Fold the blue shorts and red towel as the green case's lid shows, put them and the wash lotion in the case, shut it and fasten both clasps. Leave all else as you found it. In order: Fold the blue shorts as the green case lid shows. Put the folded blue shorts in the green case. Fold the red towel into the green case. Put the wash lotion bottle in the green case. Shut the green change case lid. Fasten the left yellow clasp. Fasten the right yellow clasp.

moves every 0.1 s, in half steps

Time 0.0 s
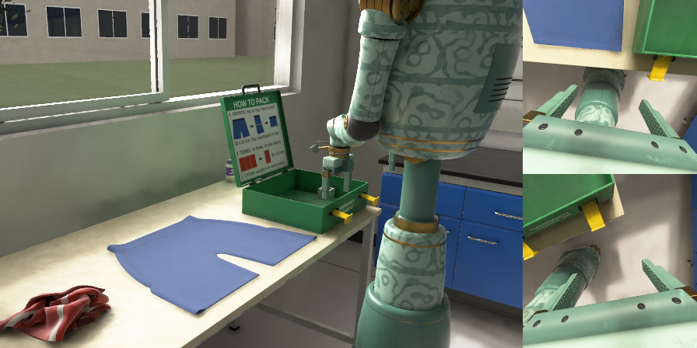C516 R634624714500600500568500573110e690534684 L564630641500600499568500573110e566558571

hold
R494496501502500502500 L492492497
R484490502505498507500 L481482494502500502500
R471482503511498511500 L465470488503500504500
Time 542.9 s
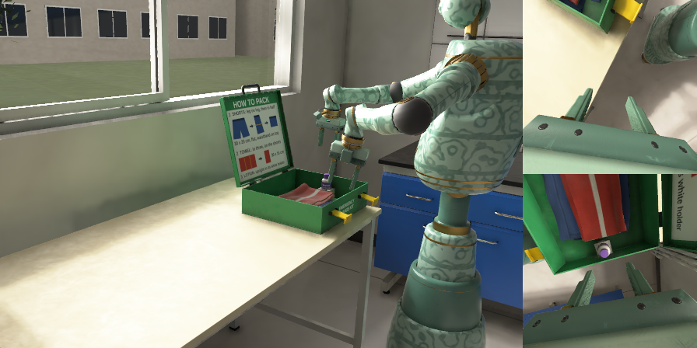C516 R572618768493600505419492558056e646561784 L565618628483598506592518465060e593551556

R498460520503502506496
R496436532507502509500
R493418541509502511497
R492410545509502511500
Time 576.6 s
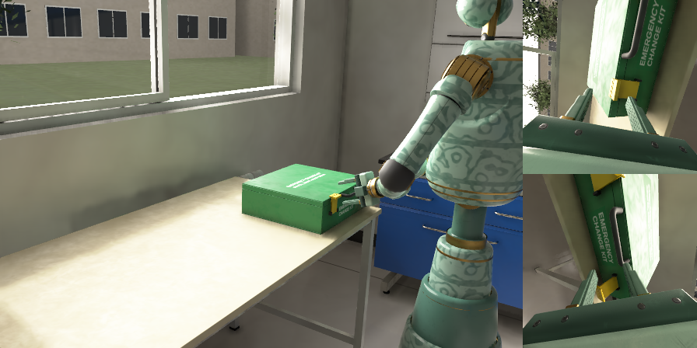C516 R608645705430557543451418530046e678587740 L574638673435536566525593474060e591592572

R532516520507496511503 L502492480495500495500
R527522524507494511500 L502490480495500495500
R525526527507494511503 L500490480495500495500
R523526527507494511500 L500490480495500495500
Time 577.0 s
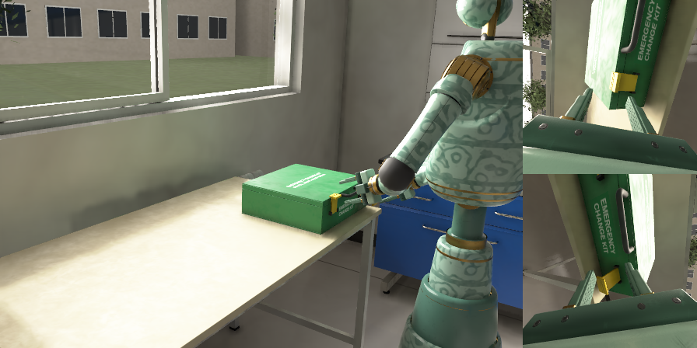C516 R614650710424549543457413525052e682587743 L575636668436541565528591470060e590590568

R521528527507494511503 L498490480495500495500
R521528527505496511500 L500490480495500493500
R523528527505496511503 L500488480495500493500
R523528527507494511500 L500488480495500495500
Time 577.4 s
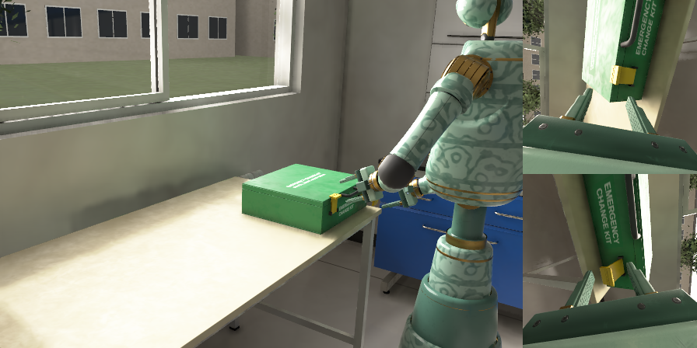C516 R618656716419541542464409519058e686587743 L575634664438547563532588466060e589588564

R521526527507494511500e506502499 L498490480497500496500
R517520522505496509500 L500492484497500496500
R512514516503498506500 L499494488
R507508507 L499498492498500500500
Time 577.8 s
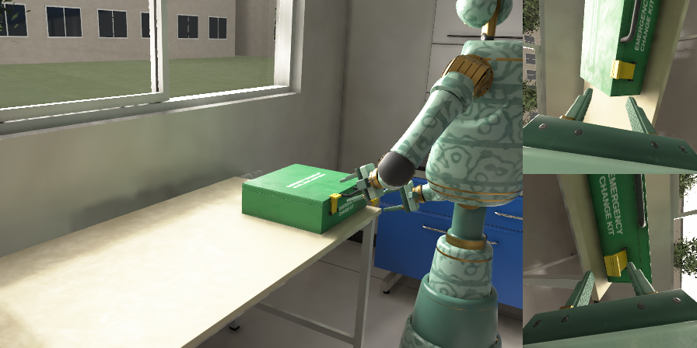C516 R622660720415535541469406515058e688588743 L574632661439549562534587464060e588585561

hold
R500500500
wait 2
L502498500
hold
R500500502
L500500500
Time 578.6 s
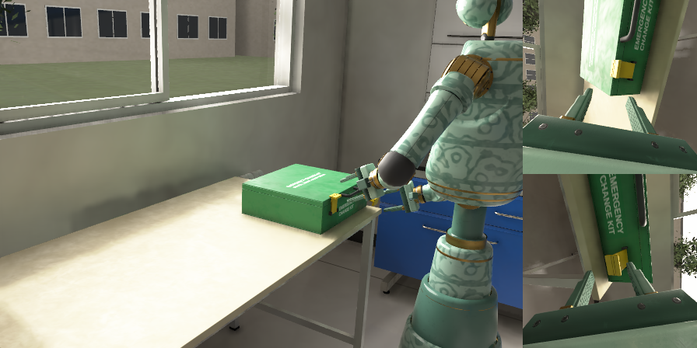C516 R622660720416535541469406515058e688588743 L574632661439550562534587464060e588585560

hold
hold
R496498501
R492498503
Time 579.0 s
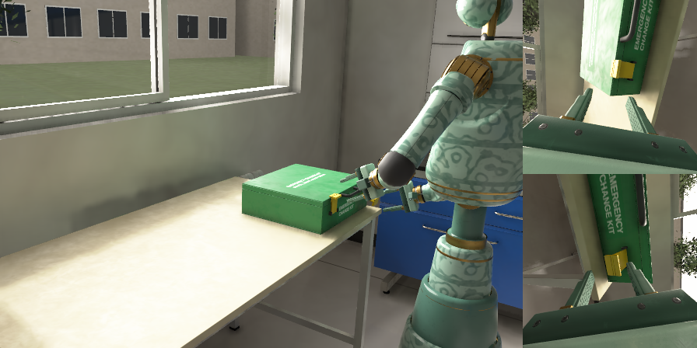C516 R621660720416535541469406515058e688588743 L574632661439550562534587464060e588585560

R489498507
R487498508
R485496510
R483496510
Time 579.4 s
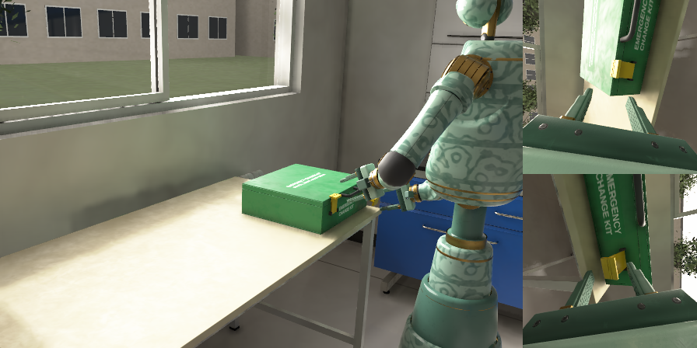C516 R618659722416535541469406515058e687587743 L574632661439550562534587464060e588585560

R483496510502498502500
R483496510
R485496510500500500500
R487494510
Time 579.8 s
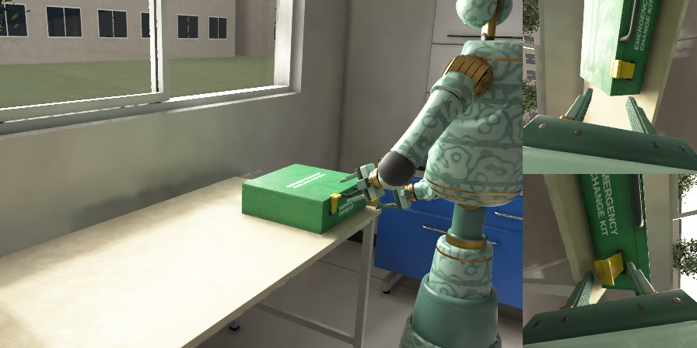C516 R615659724415534540469406514058e685586744 L574632661439550562534587464060e588585560

R489490507
R493484505
R496480503e495488511
R494478503
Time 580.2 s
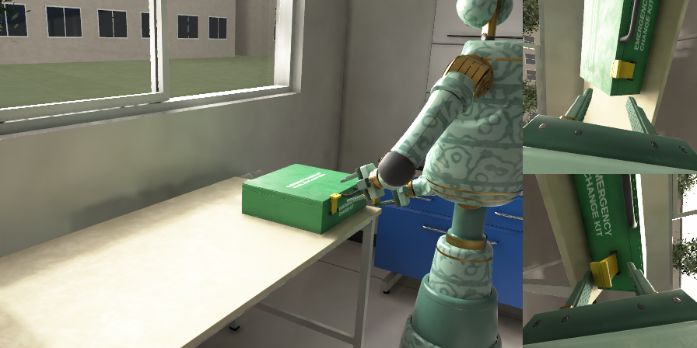C516 R613656725415535540469406515059e684584746 L575632661439550562534587464060e588585560

R494480503
R494480503
R496480501
R498478502
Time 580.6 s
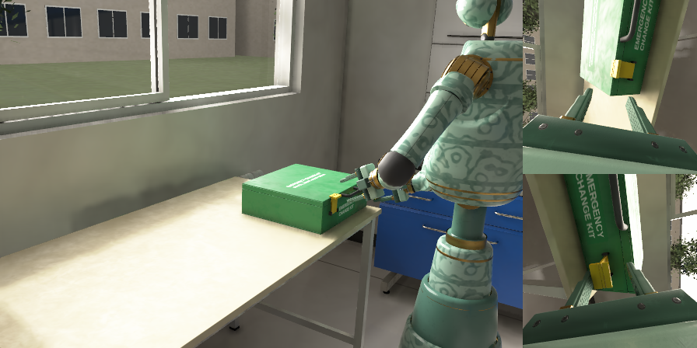C516 R612651726415534541469406515059e684582748 L574632661439550562534587464060e588585560

R498480502
R496480503
R496480503
R494482503
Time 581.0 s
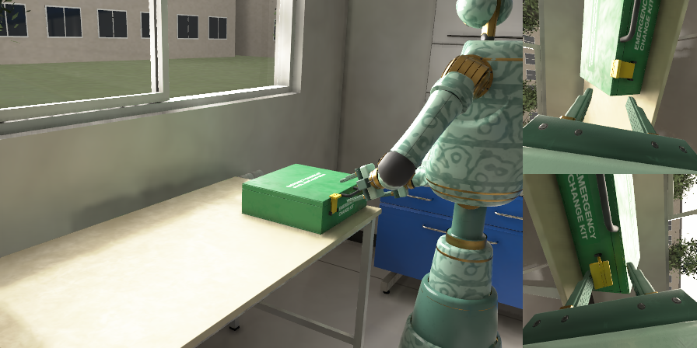C516 R611647726415534541469406515059e685580750 L574632661439550562534587464060e588585560

R494482503
R493482505
R493482505
R491484507e493488509
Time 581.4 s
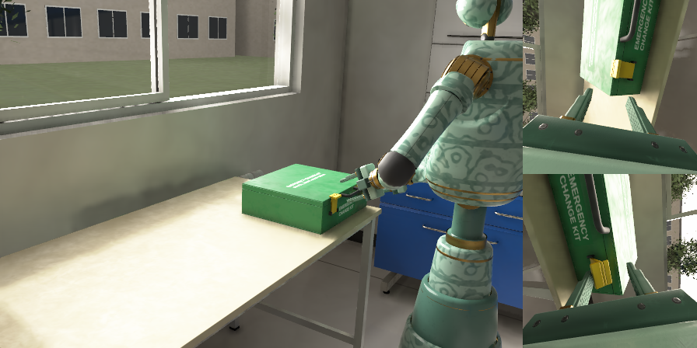C516 R610644727415534541469406515059e685578752 L574632661439550562534587464060e588585560

R491486505e491488507
R494490503
hold
hold
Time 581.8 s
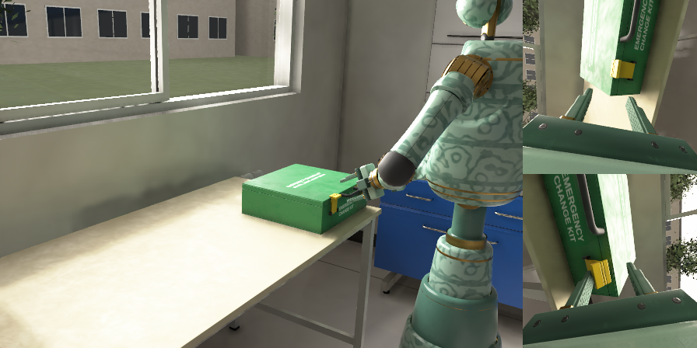C516 R609642728415534541469406515058e684576753 L574632661439550562534587464060e588585560

hold
R500498502
R498498504
R496496503
R496496501
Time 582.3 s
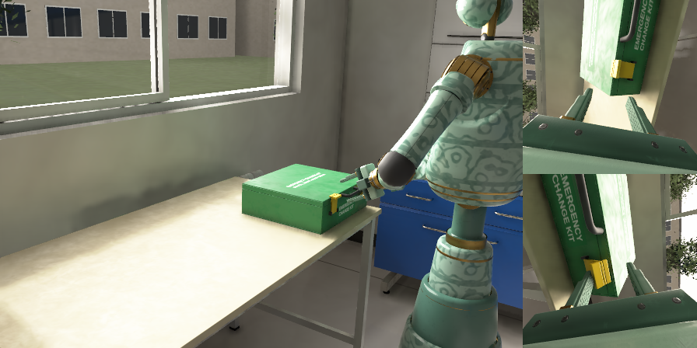C516 R608642729415534541469406514059e684576753 L574632661439550562534587464060e588585560

R496496503
R498496504
R498494504
R496494503
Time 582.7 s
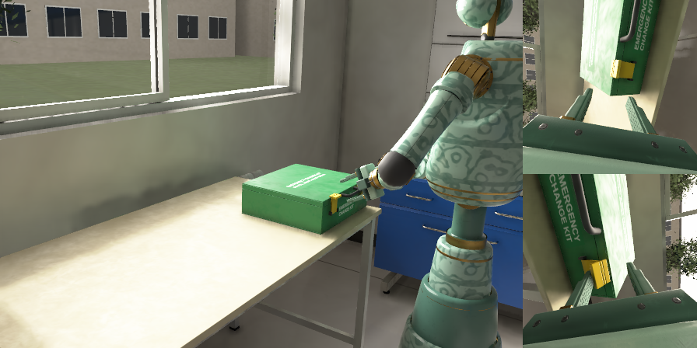C516 R607641729415534540469406515059e684575754 L574632661439550562534587464060e588585560

R496496503
R496496503
R496496503
R496496503
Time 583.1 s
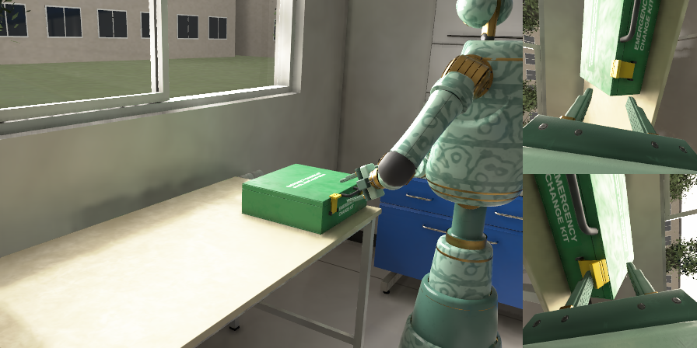C516 R606640730415534541469406515058e684574754 L574632661439550562534587464060e588585560

R496498503
R496498503
R494498503
R493498505
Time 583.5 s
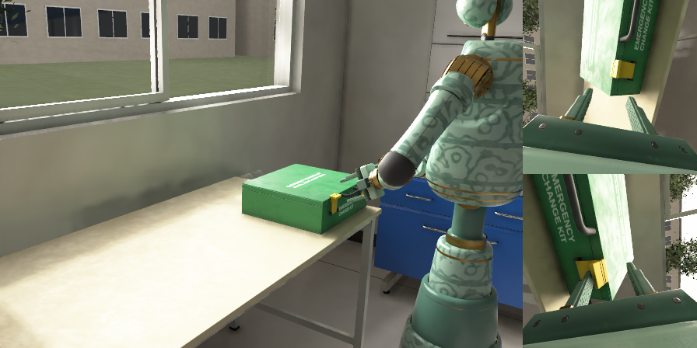C516 R605640731415534541469406515058e683574754 L574632661439550562534587464060e588585560

R493498505
R496498503
R496498503
R496500503
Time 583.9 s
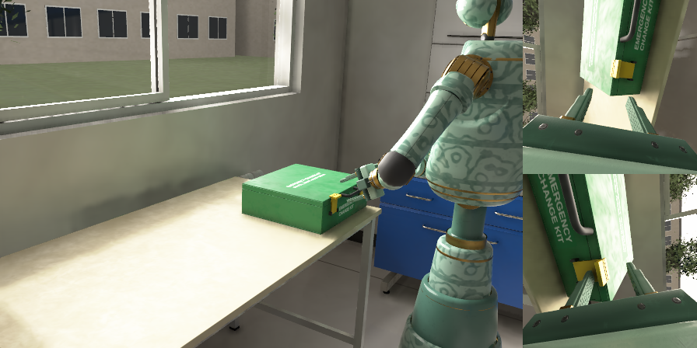C516 R604640732415534541469406514058e683573754 L574632661439550562534587464060e588585560

R494500503
R494498503
R496498503
hold
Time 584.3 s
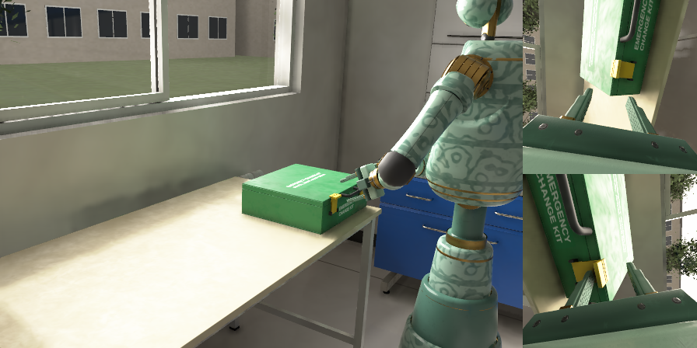C516 R603640732415535540469406515059e682573755 L575632661439550562534587464060e588585560

hold
R504496499 L498498498498500498500
R513494494 L499496492
R526492485500500502500e512504501 L497492488496500498500
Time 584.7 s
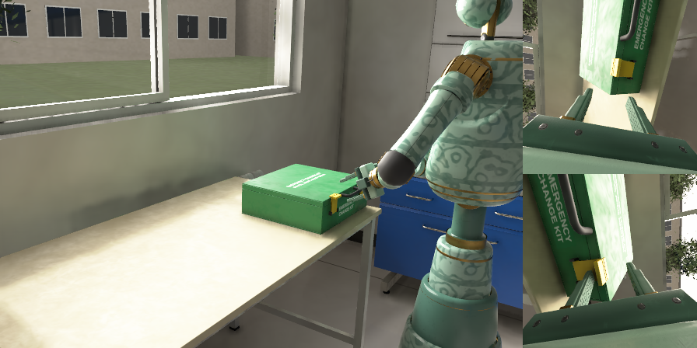C516 R605639732415534541469406515058e683573755 L574632659440551561535586463060e587584560

R537490480e518502502 L498490484497500496500
R540486485498502498500e523498507 L498488482497500496500
R539484491497502494500e525490511 L496488481495500495500
R536480498495500489500 L496490483495500495500
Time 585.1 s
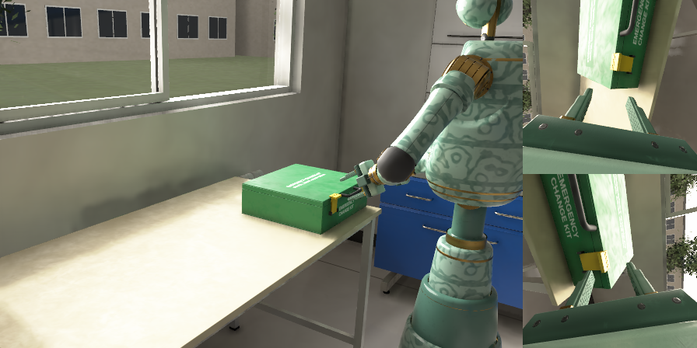C516 R613636729417538540466407517058e688573756 L574629656442555560538583460060e586581556

R536476504494500487500 L496490483495500495500
R535476506494500485500 L496490483495500495500
R535474506494500485500 L496488481495500495500
R537476507492500485500 L496488481497500496500
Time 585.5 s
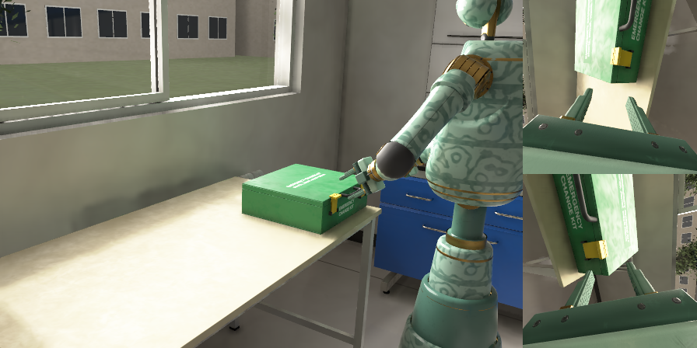C516 R621631730421548538456413521058e694565761 L573627652444559558541580457060e584578554

R537476507492500487500 L496490481497500496500
R535474506494500487500 L498490482495500493500
R535474506494500485500 L498490484495500495500
R530480506494500487500e523464513 L497490488497500496500
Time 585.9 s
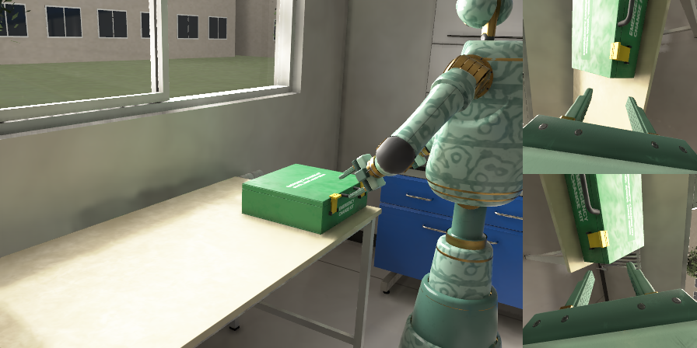C516 R629626732427559535447419526058e702558765 L572625648446563556544577455060e583574550

R522486505495500491500 L497494490
L499496494
L498498498498500500500
hold
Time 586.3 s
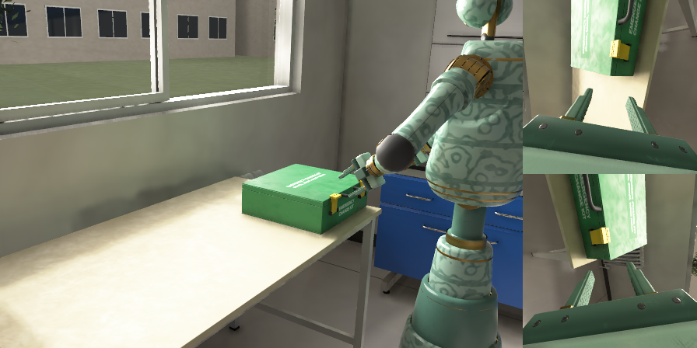C516 R631624732429561534445421527058e704554766 L572624647447564555545576454060e583572549

L500500500
hold
hold
hold
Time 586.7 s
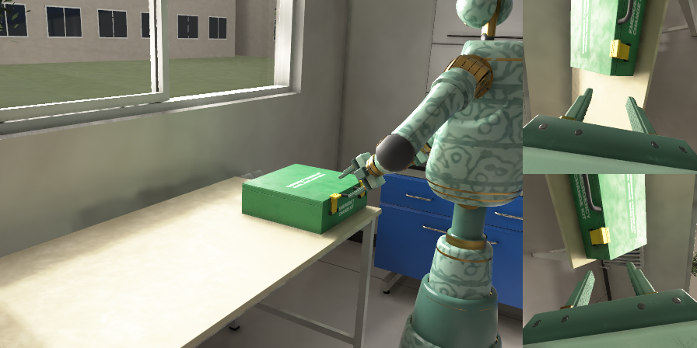C516 R631624732429561534445421527058e704554766 L572625647447564555545576454060e582572549

L502500500
hold
hold
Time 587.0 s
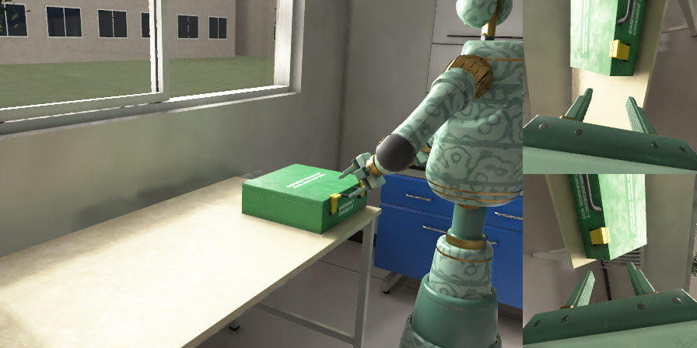C516 R631624732429561534445421527058e704554766 L572625647447564555545576454060e583573549

hold
hold
hold
hold
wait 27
done
